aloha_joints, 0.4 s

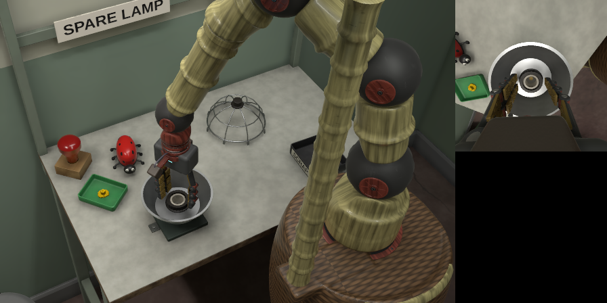R joints -44 10 37 110 -1 23 99, 347 301 93, 0 0 -100, -82 -57 0, 65. Torso joints 262. Camera -504 625 1241, 60 -32 -74, -43 -90 4
[-0.761, 0.173, 0.646, 1.914, -0.010, 0.405, 1.734, 0.49, 0.262]

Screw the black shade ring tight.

[-0.757, 0.175, 0.647, 1.912, 0.005, 0.409, 0.829, 0.49, 0.262]
